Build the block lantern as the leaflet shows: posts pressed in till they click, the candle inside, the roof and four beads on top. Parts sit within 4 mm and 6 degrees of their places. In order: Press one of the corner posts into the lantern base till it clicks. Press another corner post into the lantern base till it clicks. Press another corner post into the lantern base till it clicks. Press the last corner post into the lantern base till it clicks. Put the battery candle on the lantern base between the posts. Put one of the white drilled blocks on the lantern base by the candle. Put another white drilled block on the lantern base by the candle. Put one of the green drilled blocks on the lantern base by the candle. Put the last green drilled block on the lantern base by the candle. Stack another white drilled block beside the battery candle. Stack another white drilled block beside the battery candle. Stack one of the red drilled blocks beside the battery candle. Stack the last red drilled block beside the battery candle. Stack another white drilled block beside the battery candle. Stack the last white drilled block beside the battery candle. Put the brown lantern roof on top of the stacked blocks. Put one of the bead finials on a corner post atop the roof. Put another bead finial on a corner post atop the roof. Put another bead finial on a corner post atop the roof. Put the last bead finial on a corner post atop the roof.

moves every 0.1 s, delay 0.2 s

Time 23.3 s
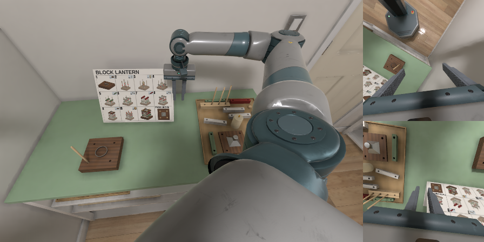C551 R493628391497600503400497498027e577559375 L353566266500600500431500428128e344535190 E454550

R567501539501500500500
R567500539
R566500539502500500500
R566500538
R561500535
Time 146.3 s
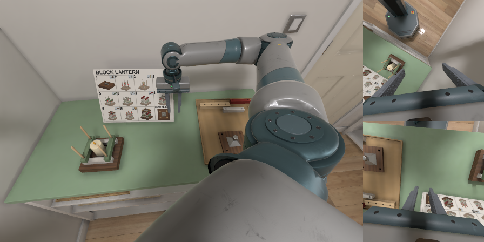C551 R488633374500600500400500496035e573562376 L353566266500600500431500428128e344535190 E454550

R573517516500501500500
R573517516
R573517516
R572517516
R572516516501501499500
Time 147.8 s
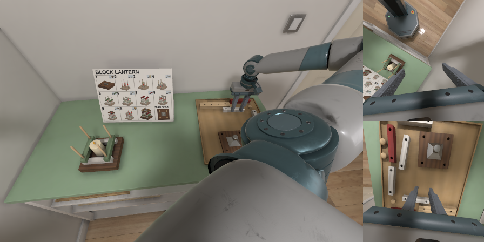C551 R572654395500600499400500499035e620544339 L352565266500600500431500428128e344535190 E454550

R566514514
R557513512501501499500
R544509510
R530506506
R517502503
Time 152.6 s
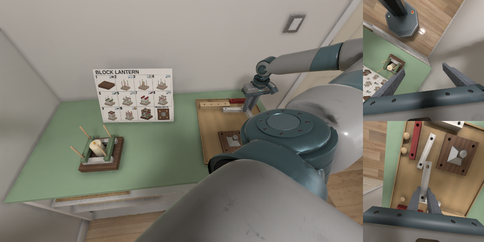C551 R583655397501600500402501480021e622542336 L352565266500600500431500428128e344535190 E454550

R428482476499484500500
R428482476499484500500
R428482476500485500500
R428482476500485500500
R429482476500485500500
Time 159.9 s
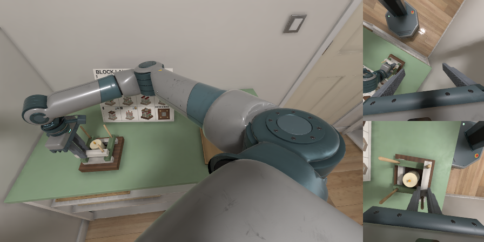C551 R391650326501600499509499400021e469578359 L353565266500600500431500428128e345535190 E454550

hold
hold
hold
R502499500500500500514
R502499500500500500507
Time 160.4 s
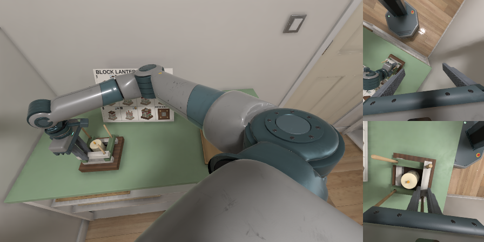C551 R391653326500600499509499400021e469580359 L353565266500600500431500428128e345535190 E454550

hold
hold
R501493500
R501484500
R501468500
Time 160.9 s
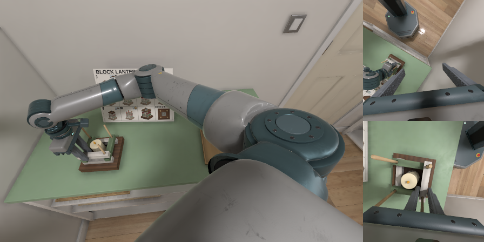C551 R391653326501600499509499400028e469580359 L353565266500600500431500428128e345535190 E454550

R501452500e497473505
R504441500500499500500e498466507
R510435501500496500500e502461510
R525446503500492500507e514470516
R545469507500489500500
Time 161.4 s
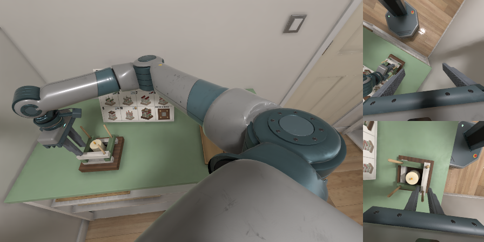C551 R391639326500600500509500400028e469573361 L353565266500600500431500428128e345535190 E454550

R563492510500487499500
R573505511500486499500
R577511511499486499500
R577513511499486499500
R577514511499485499500
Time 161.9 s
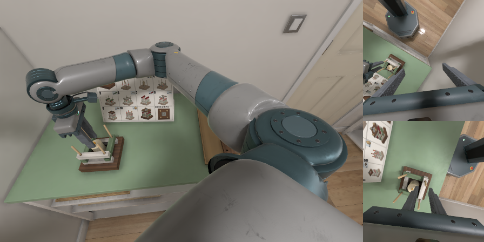C551 R410630329500600500524500403035e482566370 L353565266500600500431500428128e345535190 E454550

R577514512500485499500
R577514513500485499500
R577514514500485499500e573502515
R577514515499485499500
R577514516500485499500
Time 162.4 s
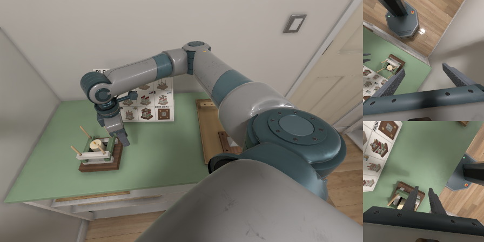C551 R440635334500600500543500410035e508570380 L353565266500600500431500428128e345535190 E454550

R576514517500485499500
R575513518500485499500
R574513519500485499500
R574513520500486499500
R574513520500486500500
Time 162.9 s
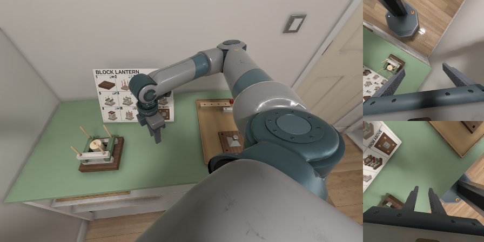C551 R469641341500600500561500421035e539570383 L353566266500600500431500428128e345535190 E454550

R575512519500486500500
R575512518500486500500
R575511516500486499500
R575511515500487499500
R575511513500487499500
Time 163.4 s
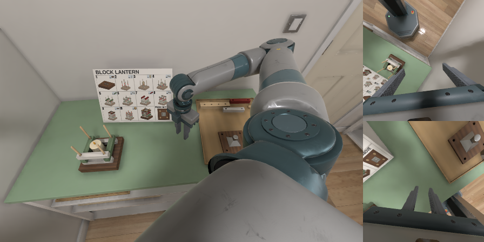C551 R498646349500600500575500434035e574566375 L353566266500600500431500428128e344535190 E454550

R576511511500487500500
R577511509500487500500
R577511507501487500500e559468445
R577511505501487500500
R576511503501486500500
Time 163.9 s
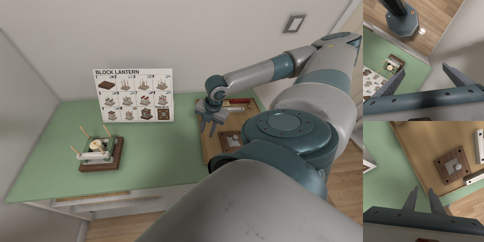C551 R527651355501600499586499449035e604555357 L353566266500600500431500428128e344535190 E454550

R577512501500486500500
R577512500500486499500
R577512499500486499500e524470454
R576512499500485499500
R576512500501485500500
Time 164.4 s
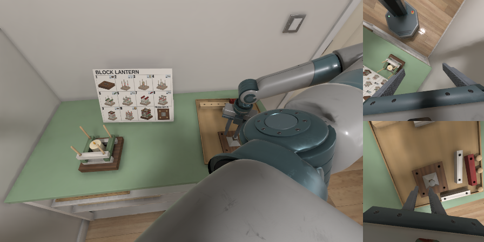C551 R557656356501600500594499466035e622541336 L352565266500600500431500428128e344535191 E454550

R573512502501485500500e510476470
R567511504501487500500e507480477
R555508504500489500500
R542506504500492499500
R527503502
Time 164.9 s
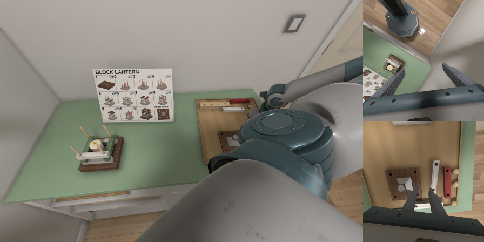C551 R585661357500600500599500484035e628530322 L352565266500600500431500428128e344535191 E454550

hold
R506499500501499500500
hold
R501499499
hold
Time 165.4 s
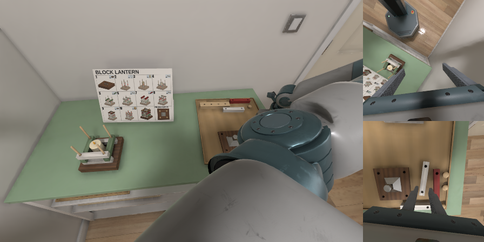C551 R594663358501600500599499490035e628528320 L352565266500600500431500428128e344535191 E454550

hold
hold
hold
hold
R498499498
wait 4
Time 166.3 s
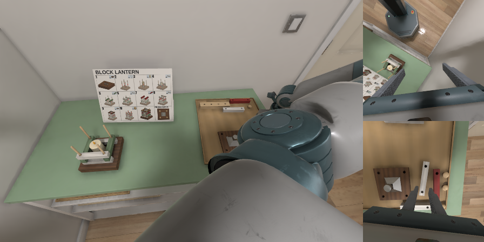C551 R594663358501600501600499490035e628528320 L352565266500600500431500428128e344535191 E454550

R499506500499499500500
R498513500
R498520501
R498523500e497517515
R499522500
R500518499
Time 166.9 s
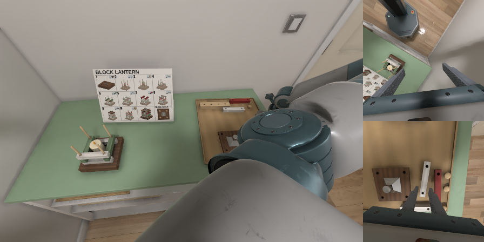C551 R593666359501600500600499491035e627530323 L352565266500600500431500428128e344535191 E454550

R500511499
hold
hold
R500499499500500500465
hold
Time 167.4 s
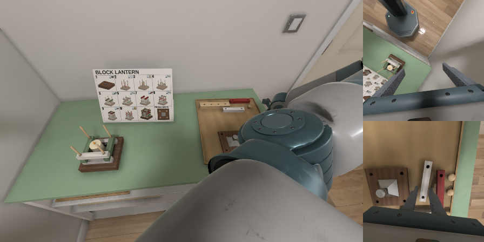C551 R593673359501600499600499491035e626534327 L352565266500600500431500428128e344535191 E454550

hold
hold
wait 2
R500489499
R499478498
R492464498500504500500e506482480
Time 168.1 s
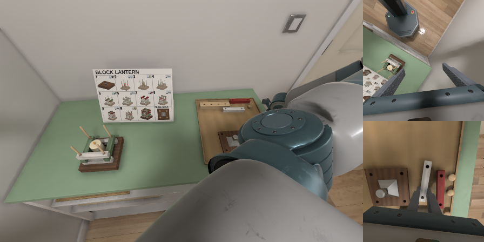C551 R593673359501600499600499491021e626534327 L352565266500600500431500428128e344535191 E454550

R481456497500507500500e506482479
R463459497500511501500e504491487
R447467496500513500500e500502502
R435475497500514500500e496513516
R430478499500514500500e492520526
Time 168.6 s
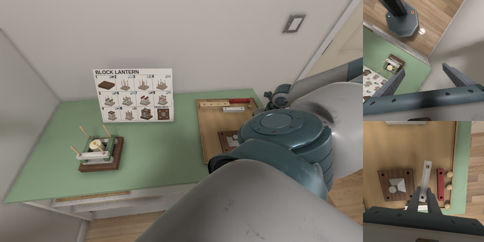C551 R588661359500600500599499485021e628529321 L352565266500600500431500428128e344535191 E454550

R428479500500514501500e487525533
R428480500501515501500e485527537
R428480499501515500500
R428480499501514500500
R428480498500514500500
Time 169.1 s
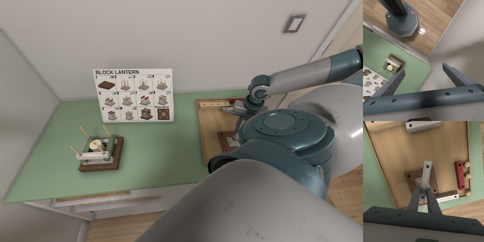C551 R562652358500600499594500466021e625536329 L352566266500600500431500428128e344535191 E454550

R428481497500514500500
R427481495500514500500
R427481494500513500500
R428481492500513501500
R428481491500513501500
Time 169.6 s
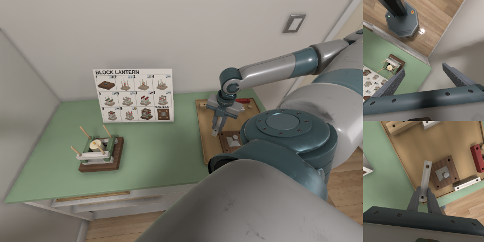C551 R533645357501600500586499448021e612548349 L352566266500600500431500428128e344535190 E454550

R428481489500514500500
R428481488500514500500e423525547
R428481486501514500500
R429481485501514500500
R429481484501514500500
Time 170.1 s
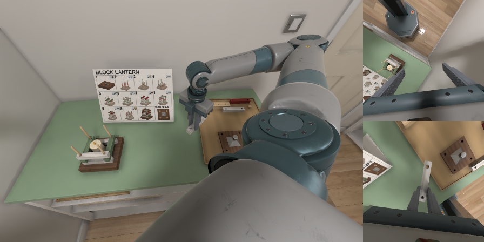C551 R505638354501600499575499433021e587561369 L353566266500600500431500428128e344535190 E454550

R429482484500514500500
R428483484500514501500
R428485484500515501500e414505514
R428487485500515501500e414502508
R428489486500515501500
